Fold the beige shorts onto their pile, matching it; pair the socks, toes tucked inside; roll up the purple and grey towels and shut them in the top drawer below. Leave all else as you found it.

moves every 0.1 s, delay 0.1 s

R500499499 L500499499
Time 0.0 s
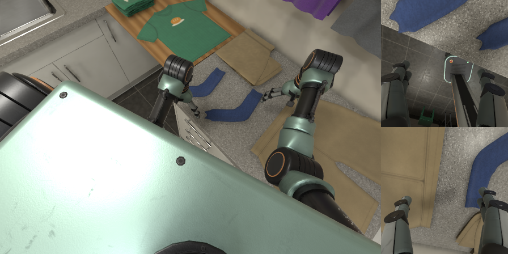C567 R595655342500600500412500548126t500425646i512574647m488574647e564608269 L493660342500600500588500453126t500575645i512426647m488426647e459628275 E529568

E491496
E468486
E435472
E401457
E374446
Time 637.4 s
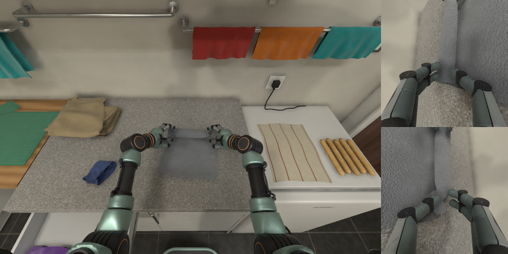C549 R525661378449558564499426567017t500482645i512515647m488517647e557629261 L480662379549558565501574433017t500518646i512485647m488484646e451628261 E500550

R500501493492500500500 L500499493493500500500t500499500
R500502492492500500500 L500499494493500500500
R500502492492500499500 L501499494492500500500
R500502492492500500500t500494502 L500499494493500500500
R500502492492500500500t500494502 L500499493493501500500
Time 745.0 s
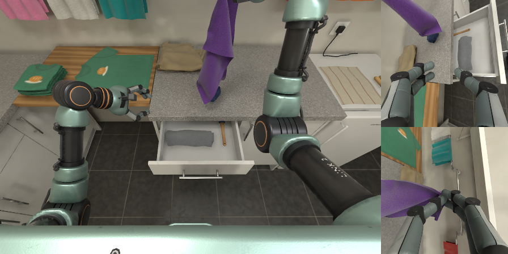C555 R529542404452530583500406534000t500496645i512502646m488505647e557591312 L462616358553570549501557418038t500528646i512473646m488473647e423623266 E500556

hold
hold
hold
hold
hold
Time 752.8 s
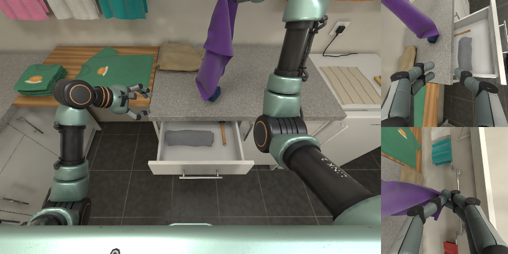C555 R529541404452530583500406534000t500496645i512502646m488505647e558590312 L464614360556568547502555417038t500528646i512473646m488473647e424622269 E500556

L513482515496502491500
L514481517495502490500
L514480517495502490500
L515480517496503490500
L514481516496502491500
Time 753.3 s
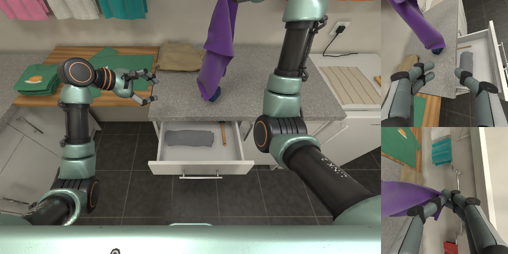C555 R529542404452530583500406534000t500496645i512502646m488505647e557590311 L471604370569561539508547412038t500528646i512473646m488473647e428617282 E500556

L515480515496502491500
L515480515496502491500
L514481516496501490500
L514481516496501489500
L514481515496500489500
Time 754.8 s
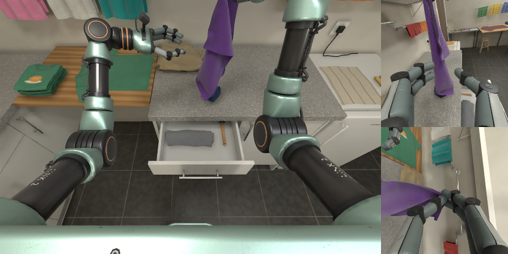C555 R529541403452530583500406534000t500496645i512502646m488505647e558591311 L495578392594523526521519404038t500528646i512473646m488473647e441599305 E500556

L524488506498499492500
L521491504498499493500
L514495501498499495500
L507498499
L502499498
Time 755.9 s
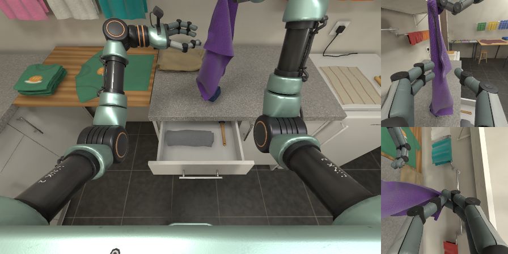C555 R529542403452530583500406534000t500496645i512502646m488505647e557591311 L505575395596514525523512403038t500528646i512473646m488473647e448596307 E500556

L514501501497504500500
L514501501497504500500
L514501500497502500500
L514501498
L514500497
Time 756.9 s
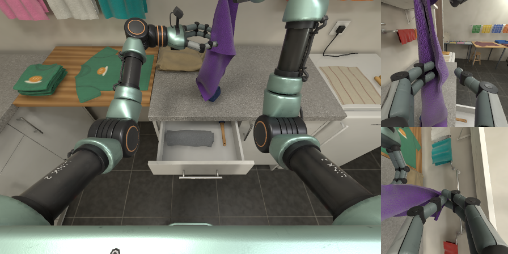C555 R529542403452530583500406534000t500496645i512502646m488506647e557591311 L520577395597514519518507402038t500528646i512473646m488473647e457592308 E500556

hold
L500499498
hold
hold
hold
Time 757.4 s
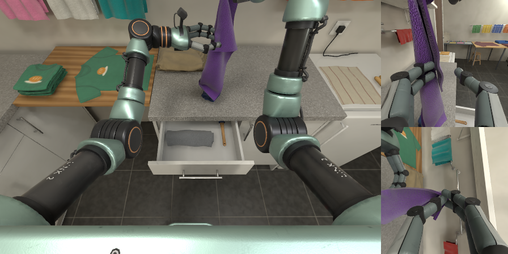C555 R529542403452530583500406534000t500496645i512502646m488506647e557591311 L521577395597514519518507402038t500528646i512473646m488473647e457592308 E500556

hold
hold
hold
hold
hold
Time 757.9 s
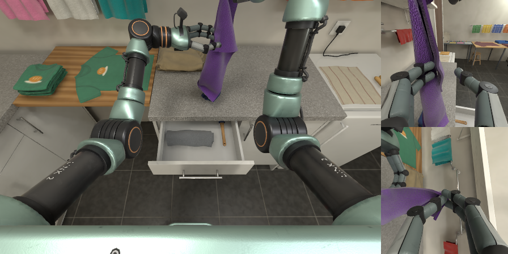C555 R529542403452530583500406534000t500496645i512502646m488506647e557591311 L521577395597514519518507402038t500528646i512473646m488473647e457592308 E500556

hold
hold
hold
hold
hold
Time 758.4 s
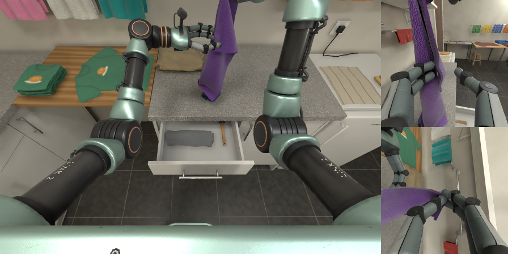C555 R529542403452530583500406534000t500496645i512502646m488506647e557591311 L521577395597514519518507402038t500528646i512473646m488473647e457592308 E500556

hold
hold
hold
hold
hold
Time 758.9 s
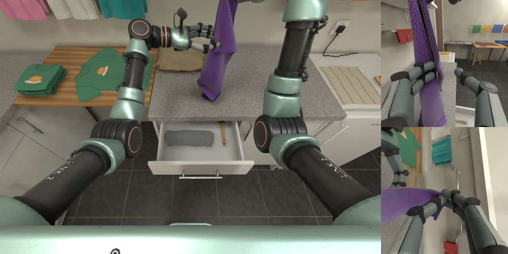C555 R529542403452530583500406534000t500496645i512502646m488506647e557591311 L521577395597514519518507402038t500528646i512473646m488473647e457592308 E500556

hold
hold
hold
hold
hold
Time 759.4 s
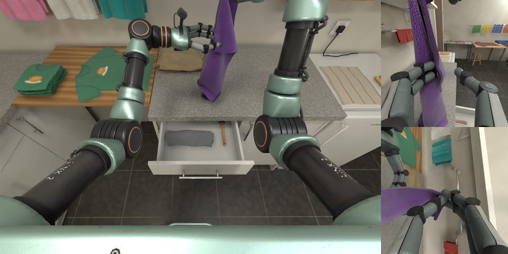C555 R529542403452530583500406534000t500496645i512502646m488506647e557591311 L521577395597514519518507402038t500528646i512473646m488473647e457592308 E500556

hold
hold
hold
hold
hold
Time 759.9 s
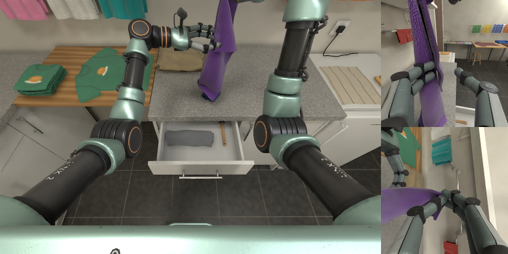C555 R529542403452530583500406534000t500496645i512502646m488506647e557591311 L521577395597514519518507402038t500528646i512473646m488473647e457592308 E500556

hold
hold
hold
hold
hold
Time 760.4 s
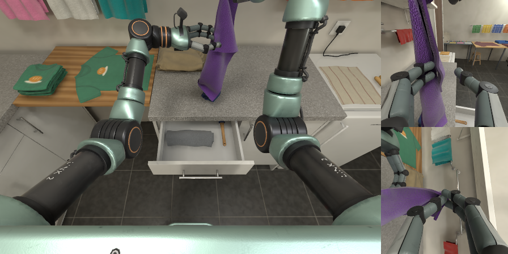C555 R529542403452530583500406534000t500496645i512502646m488506647e557591311 L521577395597514519518507402038t500528646i512473646m488473647e457592308 E500556

hold
L501498499t500497499i500501500m500503499
Lt500494499i500505500m500506499
L501498500t500494500m500506500
L501499500i500505500
L501499500t500496500i500505500m500504500
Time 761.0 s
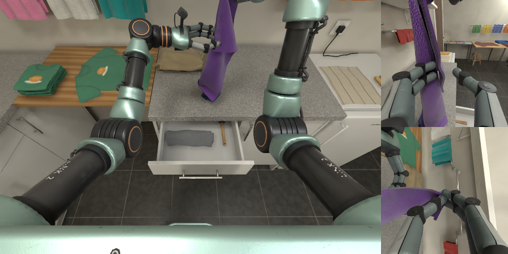C555 R529542403452530583500406534000t500496645i512502646m488506647e557591311 L522577396597514519518507402027t500522646i512477646m488479647e457591308 E500556

L501499500t500495500i500505500m500505500
L501498501t500495500i500505500m500505500
Lt500495500i500505500m500505500
L500499500t500495500i500505500m500505500
L499499500t500495500i500505500m500505500
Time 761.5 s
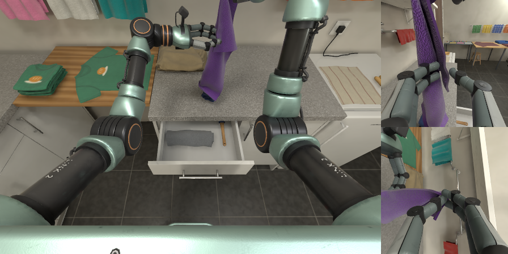C555 R529542403452530583500406534000t500496645i512502646m488506647e557591311 L522577397597514519518507402014t500516645i512484647m488485647e458590309 E500556

L499498501t500495500i500505500m500505500
Lt500495500i500505500m500505500
L499499499t500495500i500505500m500505500
Lt500495500i500505500m500505500
Lt500495500i500505500m500506500
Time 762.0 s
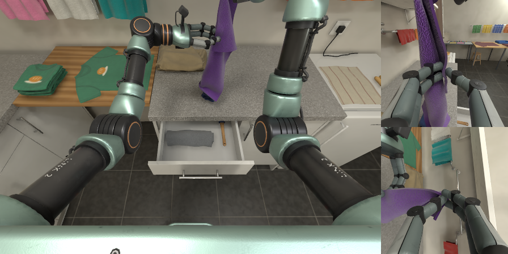C555 R529542403452530583500406534000t500496645i512502646m488506647e557591311 L522577398597514519518507402000t500509646i512491647m488492647e457589310 E500556

Lt500494500i500506500m500506500
Lt500493499i500507499m500507499
Lt500498499i500508499
Lt500488495i500509496m500511496
Lt500476487i500518491m500519490
Lt500466478i500525485m500527484
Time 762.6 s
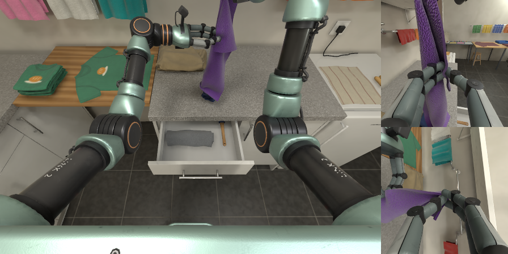C555 R529542403452530583500406534000t500496645i512502646m488506647e557591311 L522577398597514519518507402000t500508647i512494648m488494649e457590310 E500556

Lt500466477i500527484m500528483
hold
Li500526485
hold
hold
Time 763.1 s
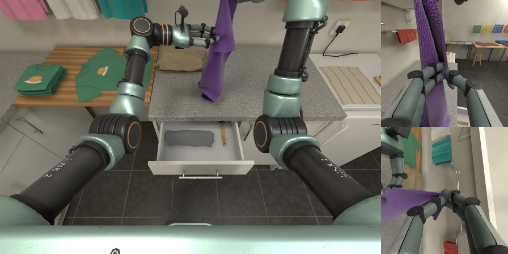C555 R529542403452530583500406534000t500496645i512502646m488506647e557591311 L522577398597514519518507402000t500505646i512495647m488496647e457590310 E500556

hold
hold
hold
hold
hold
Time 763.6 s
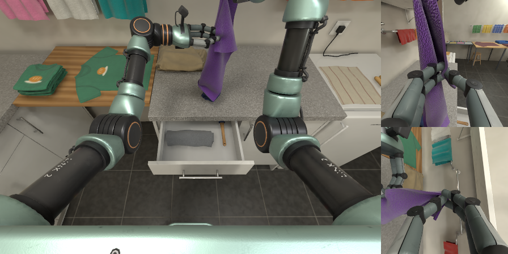C555 R529542403452530583500406534000t500496645i512502646m488506647e557591311 L522577398597514519518507402000t500505646i512495647m488496647e457589310 E500556

hold
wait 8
R499499496499499500500 L495498497502500501500
R499500494 L489498495504500503500
R498501493498498500500 L483497494506501505500
R497502492497497501500 L480495493507501507500
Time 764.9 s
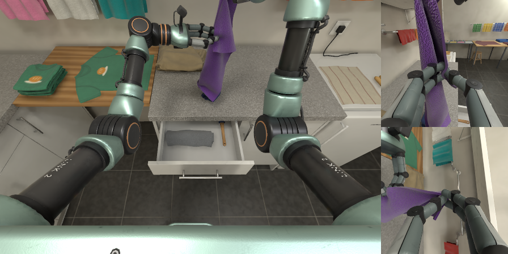C555 R529542402451531582500406535000t500496645i512502646m488506647e557591311 L519577397597516519518511402000t500505646i512495647m488496647e455591309 E500556

R496501491497497501500 L479493493508501508500
R497502491497497501500 L480493493508500508500
R497502491497497501500 L481493493508500507500
R497502491496497501500 L482493493508501507500
R497502491496497502500 L481491493508501508500
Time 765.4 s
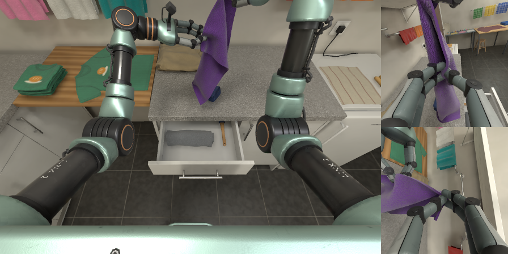C555 R527544398446534577499409541000t500496645i512502646m488506647e559591311 L509575394594527522515526405000t500505646i512495647m488496647e451592309 E500556

R497501491497497502500 L481490493507500508500
R497502491497496501500 L482490492508500507500
R497501491497496501500 L482489492508499506500
R497502491497497502500 L482487492508499506500
R497502490497497502500 L482485492509499507500
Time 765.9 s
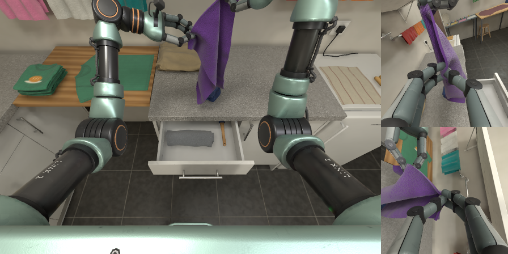C555 R526545394441538572499411546000t500496645i512502646m488506647e561591311 L499570391590535527511541409000t500505646i512495647m488496647e446593309 E500556

R497502491497497502500 L484484492509499507500m500526485
R497502491497497501500 L485484493508499507500
R498502491496497501500 L486484493508499507500
R497502491496497502500 L486484492509499506500
R497502491497497502500 L488486492509498506500
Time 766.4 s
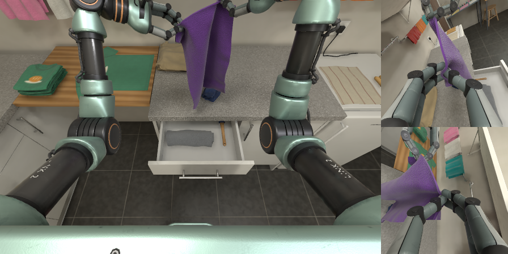C555 R524547390437540566499414552000t500496645i512502646m488505647e562592311 L491562388584542534507555417000t500505646i512495647m488496647e442592309 E500556

R497502491497497502500 L490487492508498506500
R498501491497497502500 L491487492508498505500
R498502490496497502500 L491487492509497505500
R498503490496497502500 L491487492510497505500
R497502491497497502500 L492487492509497505500
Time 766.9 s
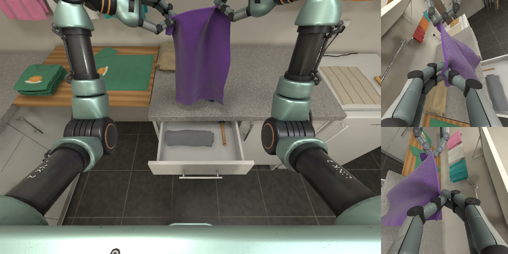C555 R522549386432542560499418557000t500496645i512502646m488505647e563593310 L486556385578544545504568427000t500505646i512495647m488496647e441593309 E500556

R498502491497497502500 L493487492509497505500
R498502491497497502500 L494488492509498505500
R499502493497498502500 L496490493507498504500
R500501495498498501500 L497492495505499503500
R501500496
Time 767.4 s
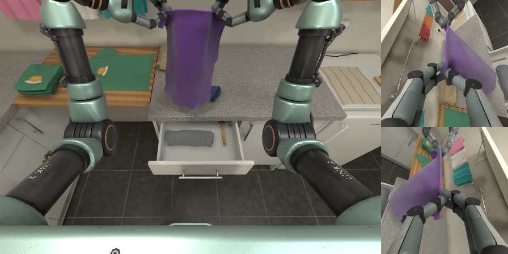C555 R521550382428542555500421561000t500496645i512502646m488505647e564593310 L483551382572543554501578437000t500505646i512495647m488496647e441593309 E500556

L499497498
hold
R501499499
hold
hold
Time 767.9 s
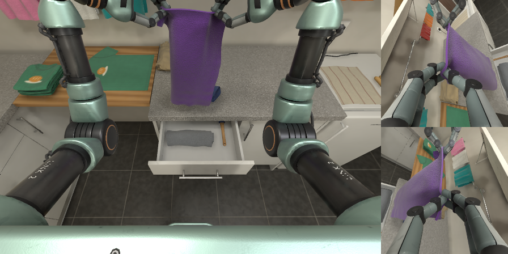C555 R521550382427543554499421561000t500496645i512502646m488505647e564593310 L483550382572543555500579438000t500505646i512495647m488496647e441593309 E500556

hold
hold
hold
hold
hold
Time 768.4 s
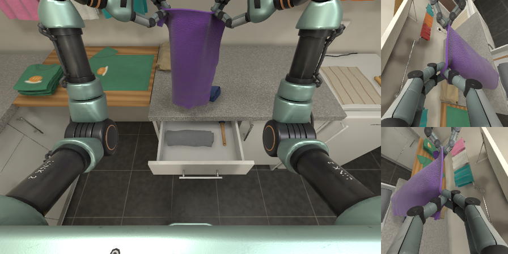C555 R521550382427543554499421561000t500496645i512502646m488505647e564593310 L483550382572543555500579438000t500505646i512495647m488496647e441593309 E500556

hold
hold
hold
hold
hold
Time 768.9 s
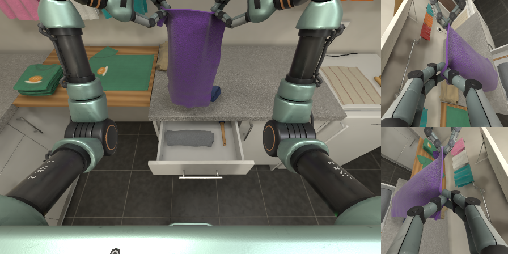C555 R521550382427543554499421561000t500496645i512502646m488505647e564593310 L483550382572543555500579438000t500505646i512495647m488496647e441593309 E500556

hold
hold
hold
hold
hold
